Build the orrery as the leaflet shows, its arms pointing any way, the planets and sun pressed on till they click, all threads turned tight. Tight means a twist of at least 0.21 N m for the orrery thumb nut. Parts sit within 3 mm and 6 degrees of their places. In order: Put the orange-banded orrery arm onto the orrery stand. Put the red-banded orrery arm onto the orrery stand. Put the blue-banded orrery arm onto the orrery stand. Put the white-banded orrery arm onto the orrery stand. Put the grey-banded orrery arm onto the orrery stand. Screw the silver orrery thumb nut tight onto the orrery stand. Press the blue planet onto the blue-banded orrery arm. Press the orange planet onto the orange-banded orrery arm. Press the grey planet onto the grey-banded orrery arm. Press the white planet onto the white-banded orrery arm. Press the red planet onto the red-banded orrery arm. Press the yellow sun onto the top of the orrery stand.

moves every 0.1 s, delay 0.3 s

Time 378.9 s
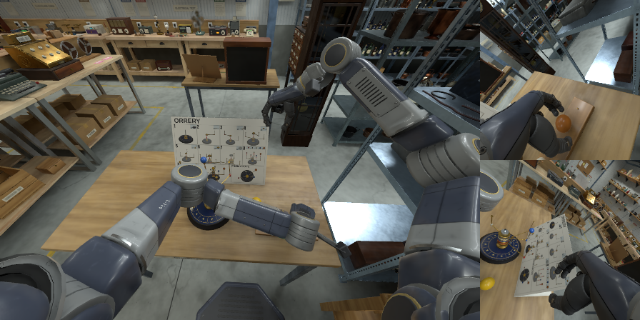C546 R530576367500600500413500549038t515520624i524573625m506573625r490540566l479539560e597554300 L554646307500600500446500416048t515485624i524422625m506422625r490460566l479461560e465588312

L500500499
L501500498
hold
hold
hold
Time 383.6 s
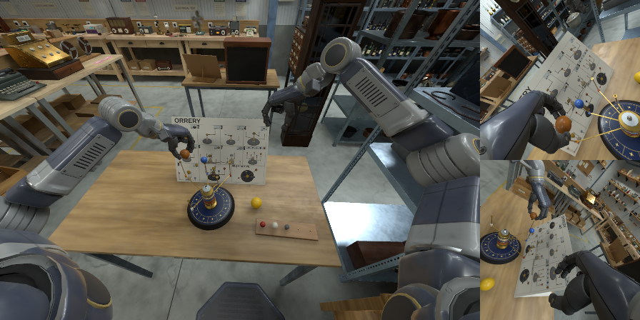C546 R530576367500600500413500549038t515520624i524573625m506573625r490540566l479539560e598554299 L446601358500600500445500416030t515477624i524432625m507431625r490458559l478459554e384577281

L500500499
hold
hold
hold
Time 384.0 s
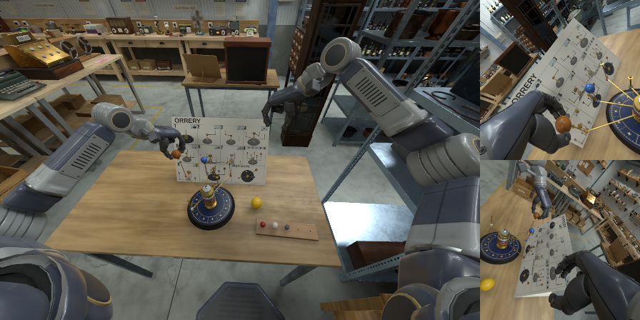C546 R530576367500600500413500549038t515520624i524573625m506573625r490540566l479539560e598554299 L438605362500600500446500416030t515477624i524432625m507431625r490458559l478459554e384579279

hold
L502499499
hold
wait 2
L501505499
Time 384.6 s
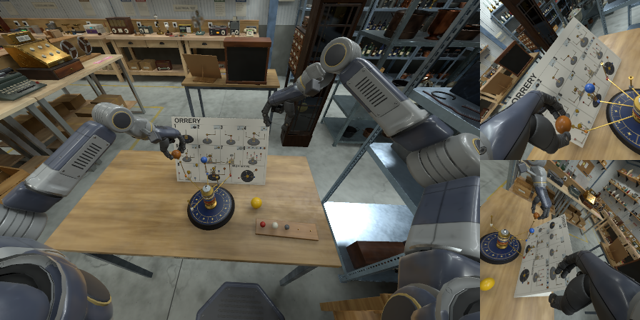C546 R530576367500600500413500549038t515520624i524573625m506573625r490540566l479539560e598554299 L438605362500600500446500416030t515477624i524432625m507431625r490458559l478459554e384579279

L501510499
L501510499
L500507499
L500504499
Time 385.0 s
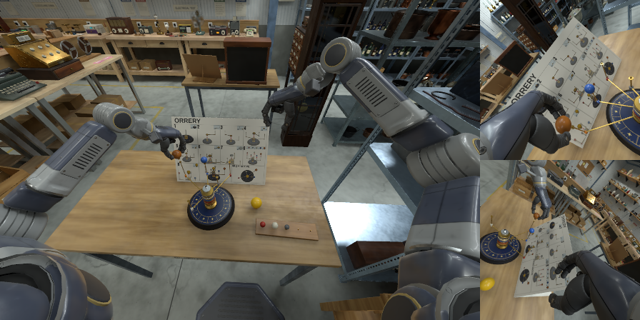C546 R530576367500600500413500549038t515520624i524573625m506573625r490540566l479539560e598554299 L439606362500600500446500416030t515477624i524432625m507431625r490458559l478459554e384579279

hold
hold
hold
hold
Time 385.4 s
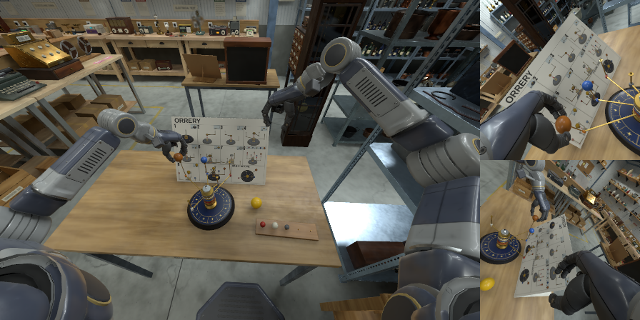C546 R530576367500600500413500549038t515520624i524573625m506573625r490540566l479539560e598554299 L439610362500600500446500416030t515477624i524432625m507431625r490458559l478459554e384582278

hold
L500500499
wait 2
L500501499t501497500i500501500m500501500
L500501498t500501500i500501500m500501500
Lt500502500i500498500m500498500
L499499498t500503500i500497500m500497500
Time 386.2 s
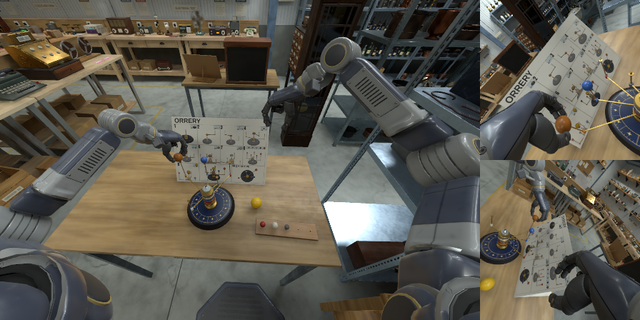C546 R530576367500600500413500549038t515520624i524573625m506573625r490540566l479539560e598554300 L439610362500600500446500416030t515477624i524432625m507431625r490458559l478459554e384582278

L499494498t500504500i500496500m500496500
L500489499t500503500i500497500
L501486499t500501500i500498500m500497500r500501501l500501501
L501485499i500498500r500500502l501501503
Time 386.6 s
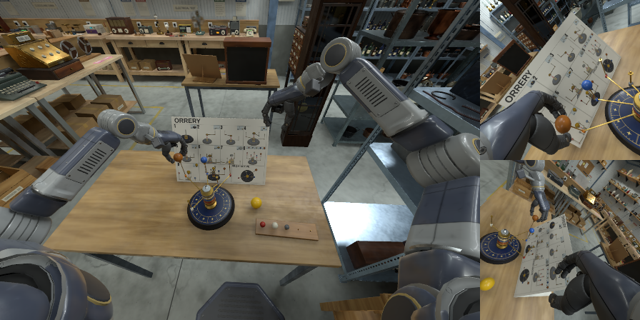C546 R530576367500600500413500549038t515520624i524573625m506573625r490540566l479539560e598554299 L438610362500600500446499416035t515479624i524429625m507429625r490458559l478459554e384582278

L501489499r500499503l501501504
Li499499500r500499503l501501504
Lr500500502
Lr500500502
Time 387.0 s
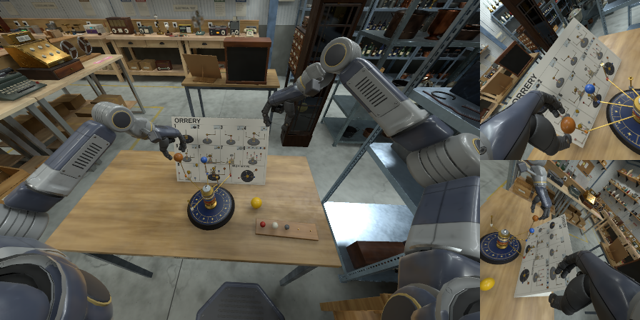C546 R530576367500600500413500549038t515520624i524573625m506573625r490540566l479539560e598554300 L438604362500600500446500416040t515481624i524426625m507425625r490458561l478460556e384579279

Lt500495500i500504500m500504500r500502503l500500501
Lm500505500
Lt500495500i500504500m500505500
Lt500495500i500504500m500505500
Li500504500m500505500
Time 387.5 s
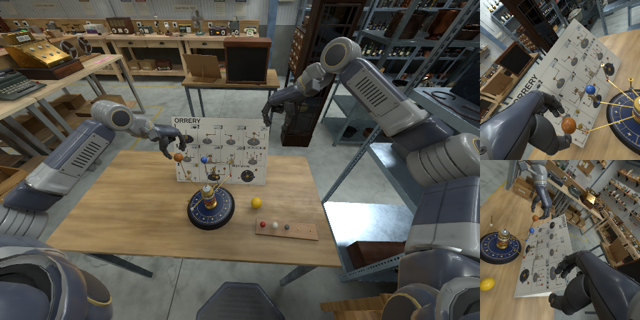C546 R530576367500600500413500549038t515520624i524573625m506573625r490540566l479539560e598554299 L438604362500600500446500416039t515480624i524426625m507426625r490458564l479461559e384579279

Lt500496500i500504500m500505500
Lt500495500i500505500m500505500
Li500504500m500505500
Lt500495500i500505500m500505500
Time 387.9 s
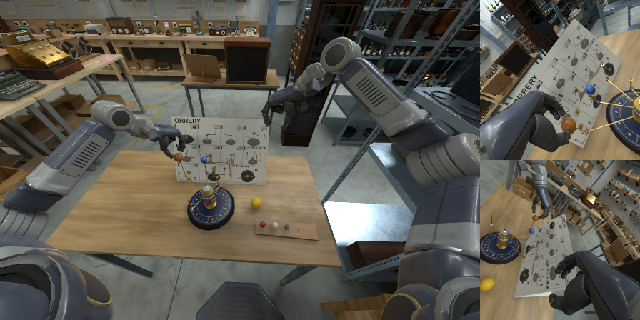C546 R530576367500600500413500549038t515520624i524573625m506573625r490540566l479539560e598554299 L438604362500600500446500416026t515474625i524432625m507433625r490460566l478461559e384579279

Lt499495500i500505500m500505500
Lt499495500i500505500m500505500
Lt500495500i500505500m500505500
Lt500495500i500505500m500506500
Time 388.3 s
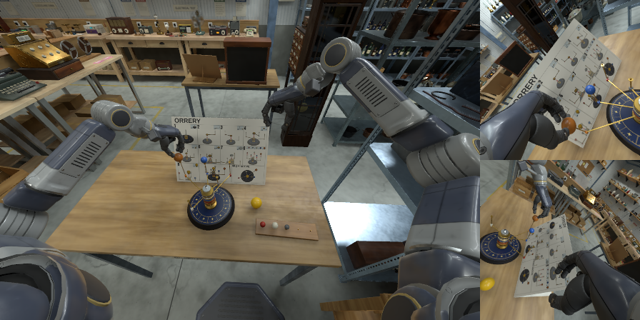C546 R530576367500600500413500549038t515520624i524573625m506573625r490540566l479539560e598554299 L438604362500600500446500416016t516469625i524437625m507439625r490460566l478461559e384579279

Lt500495500i500505500m500506500
Lt500495500i500505500
Lt500498499i500501499m500501499
Lt501492498i499504499m499504498r500500499l501500499
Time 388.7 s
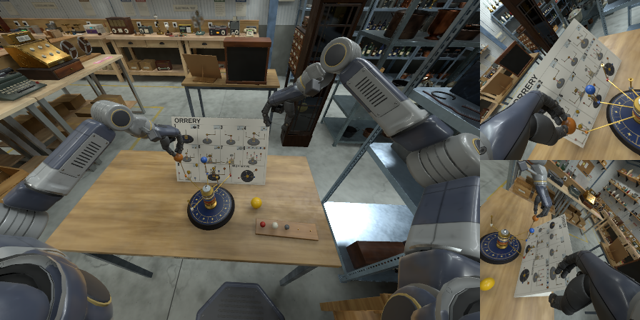C546 R530576367500600500413500549038t515520624i524573625m506573625r490540566l479539560e598554299 L438604362500600500446500416004t515463625i524443625m507445626r490460566l478461559e384579279

L501503499t501485494i498507497m499508496r500500497l501500497
L501506499t502479491i498510496m499511495
L500508499t501488495i499506498m500506497r500500497l501500497
L500511498t502482493i498508497m499508496r500500497l501500498e500503498
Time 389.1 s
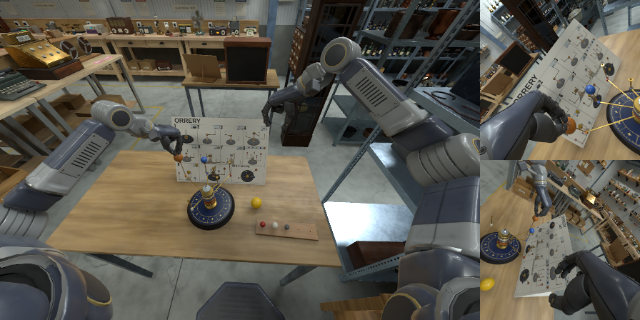C546 R530576367500600500413500549038t515520624i524573625m506573625r490540566l479539560e598554299 L438604362500600500446500416000t515459624i524447625m506449625r490460566l479461559e384579279

L500513499t502481491i497509496l501500498
L499514499r500500497l500500498
L499514499l500500498
Lm499508496r500499497l500500498
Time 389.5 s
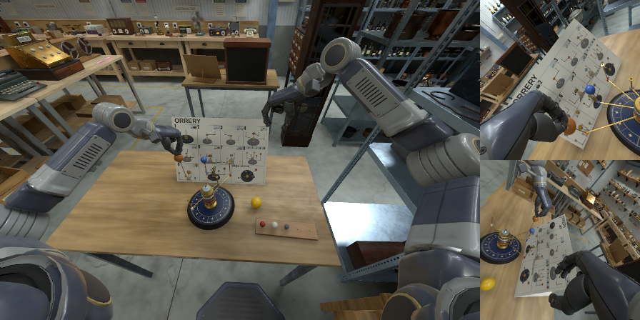C546 R530576367500600500413500549038t515520624i524573625m506573625r490540566l479539560e598554300 L438605363500600501446501416000t516457624i524449625m507451624r490460562l479461556e383580280

Ll500499498
hold
Lt502481492i498508497r500499499
L499509499t501489496i499502499m498502498r500500501l500500501
L499503499t500506500i500490501m499489501r500501504l501502503
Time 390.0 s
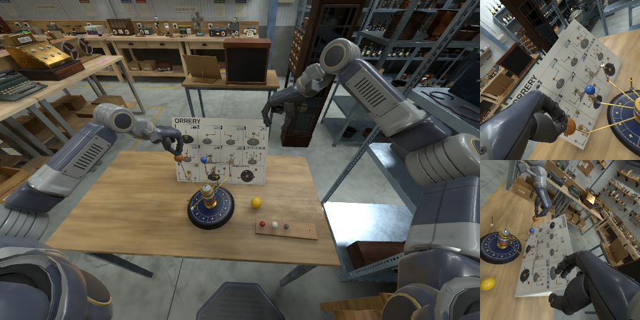C546 R530577367500600500413500549038t515520624i524573625m506573625r490540566l479539560e597555301 L438605363500600501446501416000t515457623i523449625m507452624r490459558l479460553e383580280

L499496499499500500500t499517501i501485501m500481502r500501504l500501505
L502489497500501500500t500519501i502485500m500482501r500500507
L517484488500504500500i500489500m500488501r500499504l500500503
L534484479500508500500t500506500r500499503e502491508
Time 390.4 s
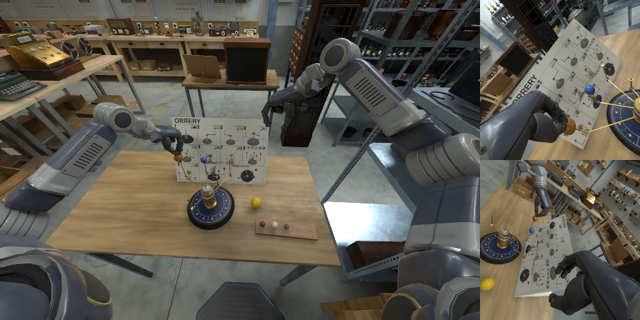C546 R530577367500600500413500549038t515520624i524573625m506573625r490540566l479539560e597554300 L438605363500600500446500416000t515457623i523448625m506450624r490460559l479460553e384579280

L543489475500510500500r500500502l501500502e504494510
L546495475500510500500e507498513
L547500475500510500500e509500515
L546502475500511500500l500500501e510499516
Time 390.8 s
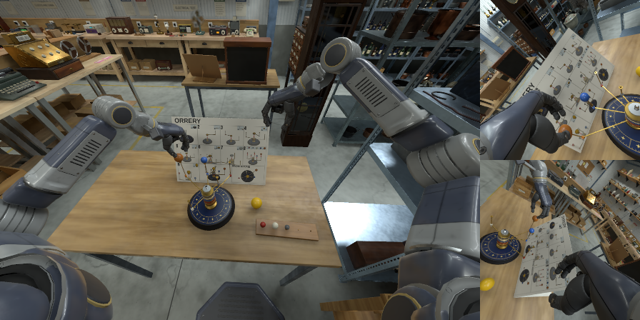C546 R530576366500600500413500549038t515520624i524573625m506573625r490540566l479539560e598554299 L446600358500600500441500419029t515475624i524432625m507431626r490459565l478461558e384576281

L545504475500510499500
L545506475500510499500
L546508475500509500500
L546509475500509500500e520500522
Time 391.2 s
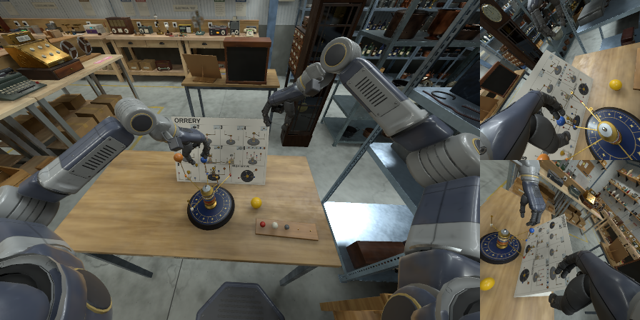C546 R530576367500600500413500549038t515520624i524573625m506573625r490540566l479539560e598554299 L466599347500600500429500430030t515476624i523431625m507431626r490460566l479461559e388575287

L545511476500508500500e522500522
L544513477500507499500e524503521
L544515476500507499500
L543516476500506500500
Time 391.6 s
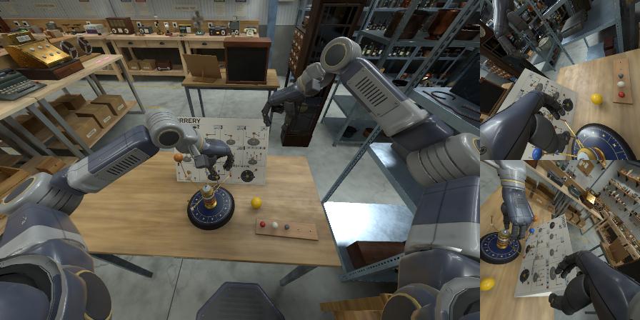C546 R530576367500600500413500549038t515520624i524573625m506573625r490540566l479539560e598554300 L486603337500600500419500441030t515476624i523431625m507431626r490460567l479461560e395576296

L542518477500505500500
L542521478500504499500e532509516
L541523479500504499500e534509514
L540524479501503500500e536511512
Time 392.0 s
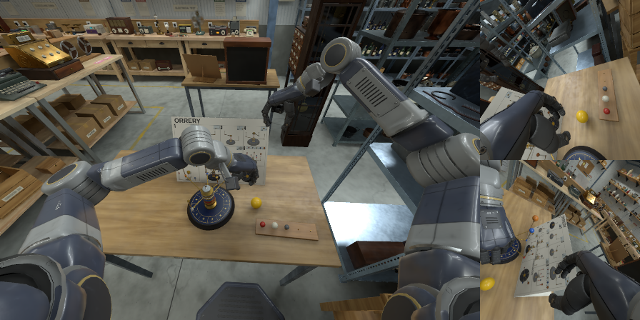C546 R530576367500600500413500549038t515520624i524573625m506573625r490540566l479539560e598554299 L505609327500600500414499449030t515476624i523431625m507431626r490460567l479461560e407578305

L539527480501502500500e537513509
L537529481500501499500e535515505
L534531482
L531532484
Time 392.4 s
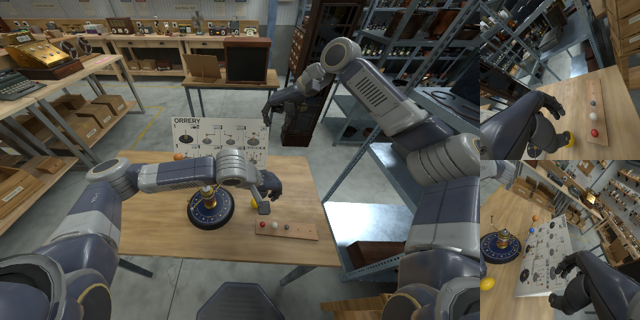C546 R530576367500600500413500549038t515520624i524573625m506573625r490540566l479539560e598554299 L523620318500600500411500455030t515476624i523431625m507431626r490460567l479461560e423582312

L523528488
L514522492501499500500
L506512495
L501503498
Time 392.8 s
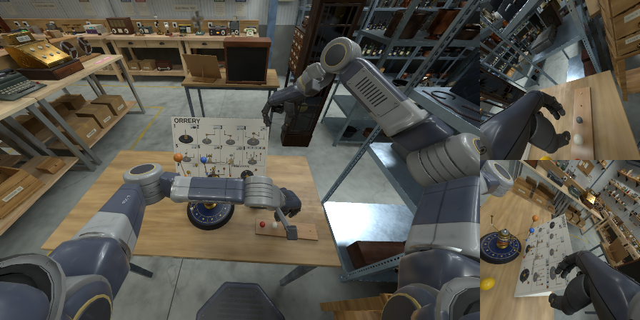C546 R530576367500600500413500549038t515520624i524573625m506573625r490540566l479539560e597554299 L539633310500600500411500455030t515476624i523431625m507431626r490460567l479461560e438589313

L499499499500500499500
L499499499
L499501499
L498509499
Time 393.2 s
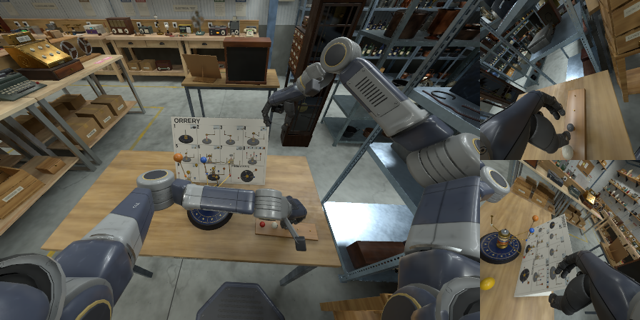C546 R530576367500600500413500549038t515520624i524573625m506573625r490540566l479539560e597554299 L543640308500600500411500455030t515476624i523431625m507431626r490460567l479461560e442593312

L497518499e496505497
L498519499
L499514500
L499508499
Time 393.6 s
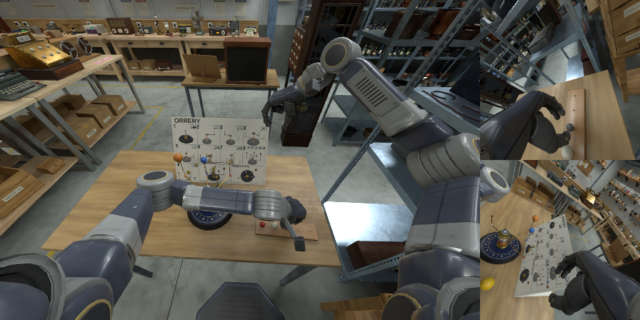C546 R530576367500600500413500549038t515520624i524573625m506573625r490540566l479539560e597554299 L543641308500600500411500455030t515476624i523431625m507431626r490460567l479461560e442594311

hold
hold
hold
hold
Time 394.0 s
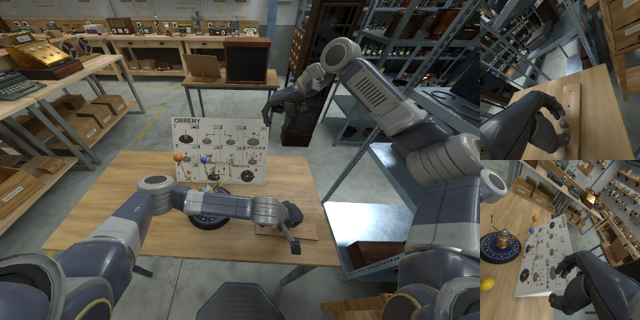C546 R530576367500600500413500549038t515520624i524573625m506573625r490540566l479539560e598554299 L543648308500600500411500455030t515476624i523431625m507431626r490460567l479461560e441596310

hold
L499499499
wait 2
L499499499t500496500i500503500m500505499
Lt500495500i500504500m500506499
Li500504500m500506500
Lt500496500i500504500m500505500
Lt500496500i500504500m500504500
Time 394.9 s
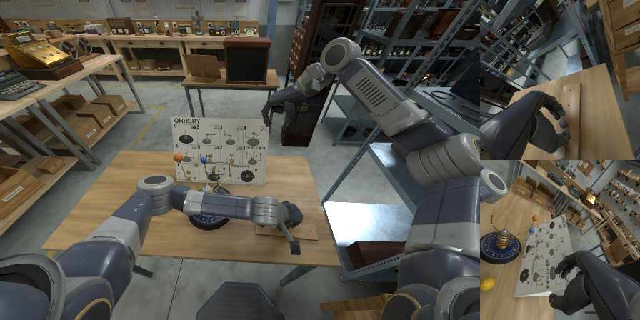C546 R530576367500600500413500549038t515520624i524573625m506573625r490540566l479539560e597554299 L542648308500600500411500455026t515474624i523432625m507433625r490460567l479461560e441596310

Li500504500m500505500
Lt500496500i500505500m500505500
Lt500496500i500505500m499500500
Lt500501500i500505500
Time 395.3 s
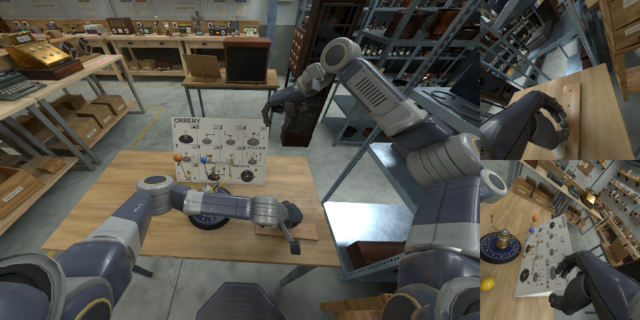C546 R530576367500600500413500549038t515520624i524573625m506573625r490540566l479539560e597554299 L542648308500600500411500455015t515469624i523437625m507439625r490460567l479461560e441596310

Lt500498499i500500499m500502499
Lt500494498i500502499m500505499r500500498l500500499
Lt500494499i500501499m500504499r500500497l500500497
hold
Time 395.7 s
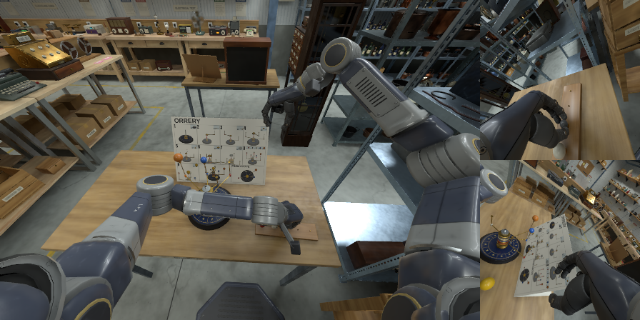C546 R530576367500600500413500549038t515520624i524573625m506573625r490540566l479539560e598554300 L542648308500600500411500455012t515468625i524441626m506440625r490460567l479461560e441596310

L499499499r500500497l501500497
L499498499l501499498
L499494499r500499498
L498489499
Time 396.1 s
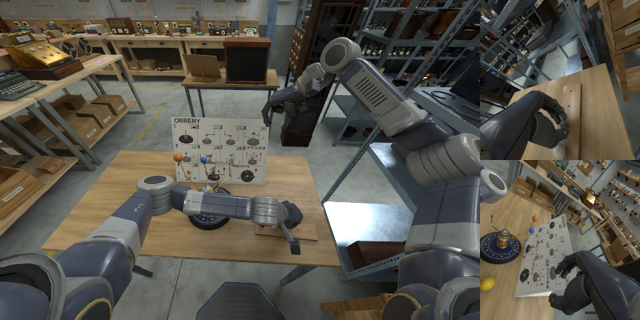C546 R530576367500600500413500549038t515520624i524573625m506573625r490540566l479539560e597554299 L542648308500600500411500455011t515467624i524441625m506442625r490460564l479461557e441596310

L494481502
L488474505
L477470511e477483505
L465468517e465480502
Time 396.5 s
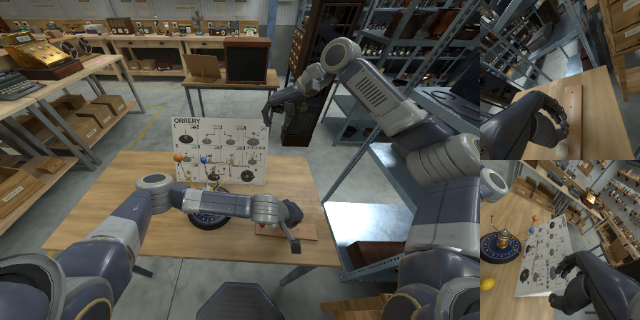C546 R530576367500600500413500549038t515520624i524573625m506573625r490540566l479539560e597554299 L542644308500600500411500455010t515467625i524441625m506442625r491459562l479460555e441595310

L458470520e458482497
L456473520e457483493
L456475521t501495499m500503499r499500499l500500499
L456475521t501495498i499502499r499500498
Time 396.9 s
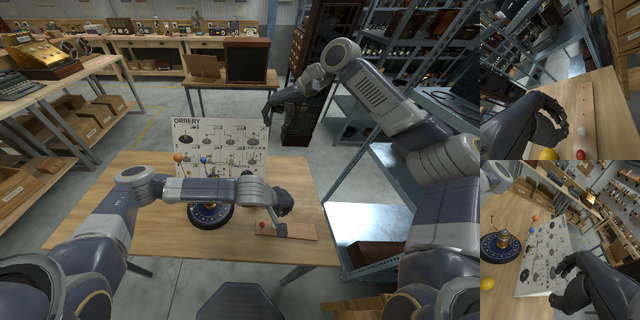C546 R530577367500600500413500549038t515520624i524573625m506573625r490540566l479539560e597554299 L530631314501600500411501455010t515467625i524441625m506442625r491459562l479460555e431589312

L456476521t501494498i499503499m500504498
L455477522r500499498
L455477522l500499499e470487481
L455478522499500501500e472487481
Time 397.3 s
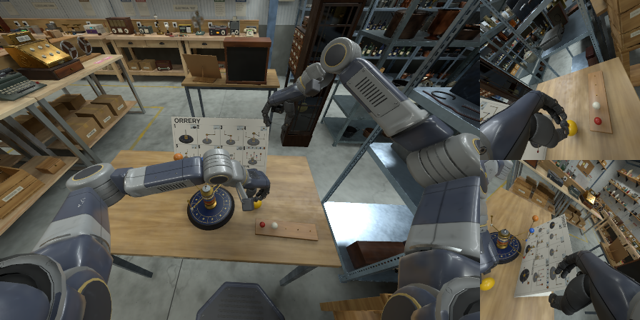C546 R530576367500600500413500549038t515520624i524573625m506573625r490540566l479539560e598554299 L511620324501600500411501455010t516467624i524441625m506442626r490459560l479460555e412582307

L456479522e477490482
L458481520
L466487516
L475493512
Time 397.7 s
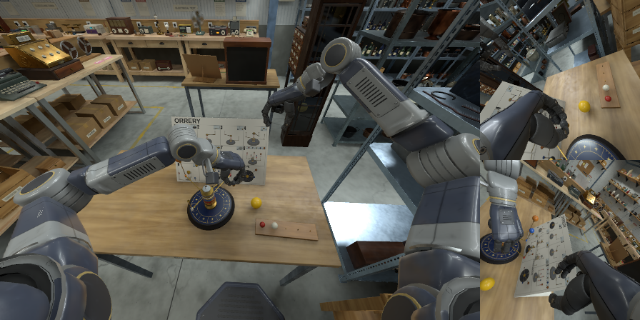C546 R530576367500600500413500549038t515520624i524573625m506573625r490540566l479539560e598554299 L491610334501600500411500455010t516467624i523441625m506442625r490458559l478459554e398577298

L487497506
hold
hold
hold
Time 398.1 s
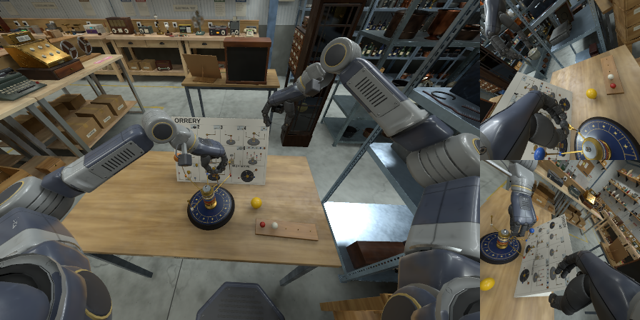C546 R530576367500600500413500549038t515520624i524573625m506573625r490540566l479539560e598554299 L478605341501600499411500455010t516467624i523441625m506442625r490458559l478459553e391576292

hold
hold
L501500499
hold
Lt499494499i500502500m500504499
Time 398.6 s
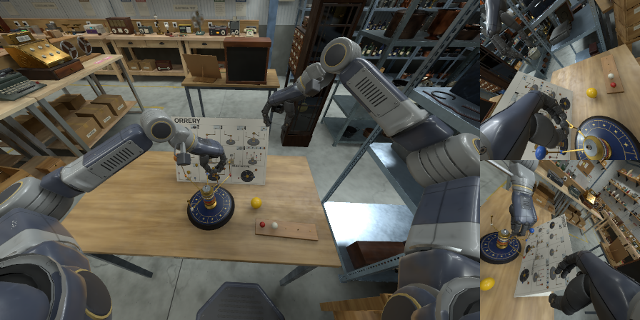C546 R530576367500600500413500549038t515520624i524573625m506573625r490540566l479539560e598554299 L478605341500600499411500455010t516467624i523441625m506442625r490458559l478459553e391576291

hold
hold
L501503499t499495498
L502507499r500500501
L501507499l501501501
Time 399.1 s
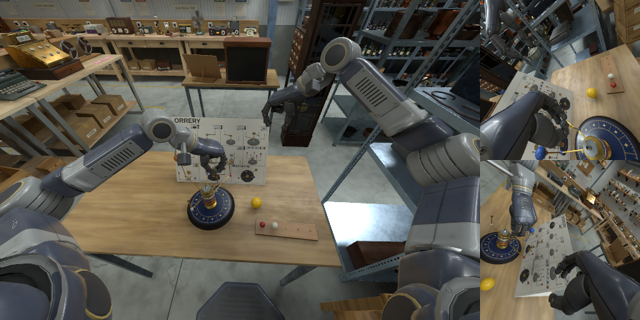C546 R530576367500600500413500549038t515520624i524573625m506573625r490540566l479539560e598554299 L478605341500600499411500455010t516467625i524441625m506442626r490458559l478459553e391576291

L500505498t500495499
L500503498
hold
hold
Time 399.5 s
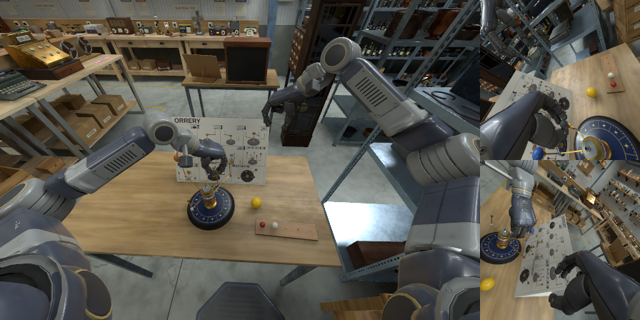C546 R530576367500600500413500549038t515520624i524573625m506573625r490540566l479539560e598554299 L478608341500600499411500455010t515467624i524442625m506442626r490458560l479459554e391577291

hold
L500493499
L500488499e499489503
Le499492502
